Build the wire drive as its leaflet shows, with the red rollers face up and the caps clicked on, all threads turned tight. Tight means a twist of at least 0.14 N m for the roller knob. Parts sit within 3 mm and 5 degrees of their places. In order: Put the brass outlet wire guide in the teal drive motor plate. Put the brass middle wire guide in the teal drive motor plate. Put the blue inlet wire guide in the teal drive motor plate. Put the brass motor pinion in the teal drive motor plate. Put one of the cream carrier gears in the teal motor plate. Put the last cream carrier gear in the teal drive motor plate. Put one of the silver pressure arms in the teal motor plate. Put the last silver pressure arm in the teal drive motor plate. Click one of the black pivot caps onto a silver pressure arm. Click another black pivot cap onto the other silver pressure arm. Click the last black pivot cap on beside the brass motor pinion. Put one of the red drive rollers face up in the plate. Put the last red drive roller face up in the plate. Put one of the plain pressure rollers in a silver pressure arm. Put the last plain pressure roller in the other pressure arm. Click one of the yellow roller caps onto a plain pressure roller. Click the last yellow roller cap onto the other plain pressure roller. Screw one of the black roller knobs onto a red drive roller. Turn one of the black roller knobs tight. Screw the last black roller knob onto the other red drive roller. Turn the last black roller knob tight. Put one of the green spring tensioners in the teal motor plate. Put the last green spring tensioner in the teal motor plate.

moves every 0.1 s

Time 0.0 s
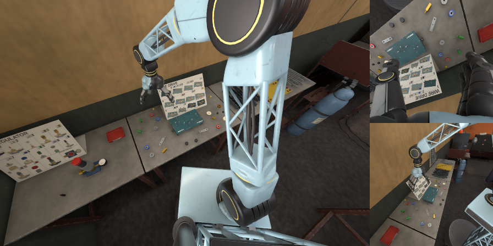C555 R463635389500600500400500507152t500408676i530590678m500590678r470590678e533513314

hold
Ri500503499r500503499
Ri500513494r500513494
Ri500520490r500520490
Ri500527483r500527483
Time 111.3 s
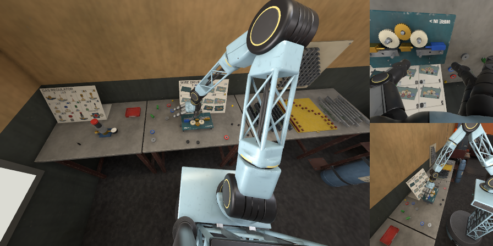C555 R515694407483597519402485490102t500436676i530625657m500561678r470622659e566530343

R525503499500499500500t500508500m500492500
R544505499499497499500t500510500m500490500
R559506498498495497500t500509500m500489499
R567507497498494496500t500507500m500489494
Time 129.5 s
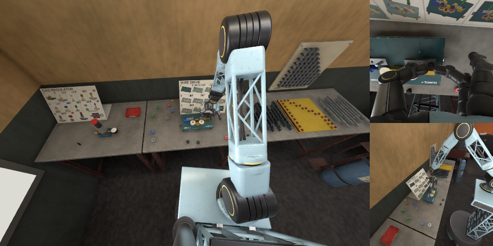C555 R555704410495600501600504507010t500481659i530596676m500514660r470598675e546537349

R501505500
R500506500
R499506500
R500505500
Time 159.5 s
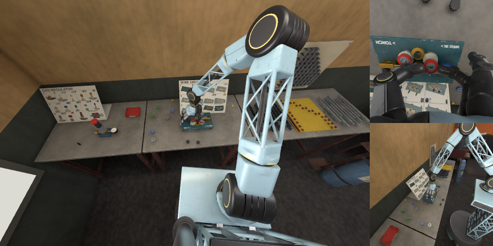C555 R521699396500600500401500489028t500472658i530595676m500523661r470594676e568535349

R501500500
hold
hold
hold
R500501500500500501500
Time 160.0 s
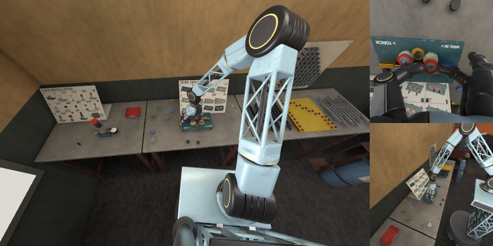C555 R522699396500600500401500489028t500472658i530595676m500523661r470594676e568536348

R501503500499500502500
R502505500499500502500
R502505501
R500505500
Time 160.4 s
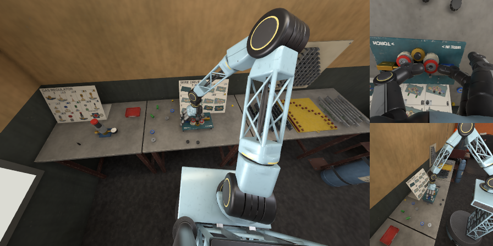C555 R522701396498600499401498489028t500472658i530595676m500523661r470594676e570537350

R499505500
R500505500
R501505500
R501506499
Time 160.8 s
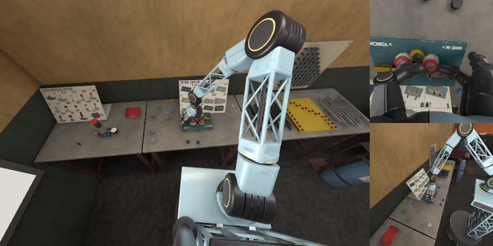C555 R522703396498600499401498489028t500472658i530595676m500523661r470594676e570539351

R500506499
R500505500
R500505500
R500503500
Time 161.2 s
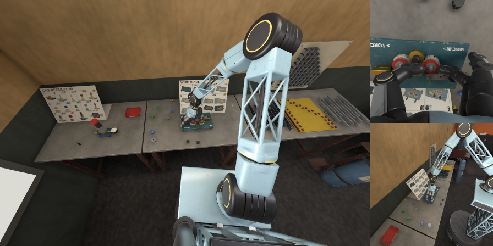C555 R522705396498600499401498489028t500472658i530595676m500524660r470594676e569540353

R500500500
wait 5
Ri500499500
Rt500504499m500494498
R500499500t500499500i500501500m500499500
Ri500501500m500501500
Rt500499500
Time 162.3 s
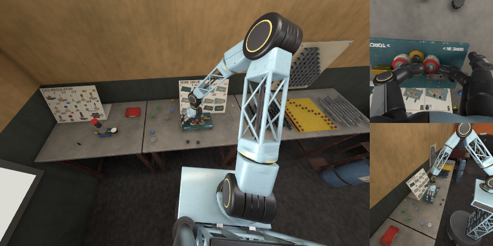C555 R522705396498600499401498489029t500472658i530596676m500524661r470594676e569540352

R500499500t500498500m500502500
R500497500t500496500i500513493m500505500r500513494
R500492500t500498500i500517490r500517491
R496487498i500516490r500520488
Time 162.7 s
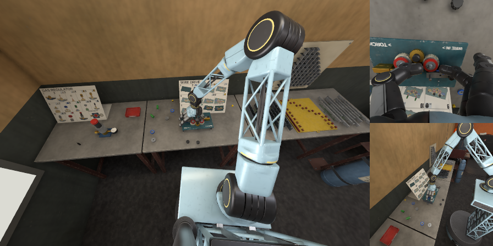C555 R522703396498600499401498489036t500469658i530608670m500528661r470607670e569539351

R481487492i500515490r500518488
R463491485i500513490
R447498479500501500500i500510492r500507494
R439504475500502499500r500503497
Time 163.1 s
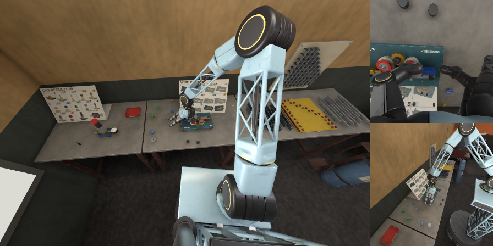C555 R505700390498600499401498490037t500469658i530623659m500529661r470621660e561536349

R437508473r500504496
R436509474500501499500i500501499
R436509474i500501499
R437509474501501500500
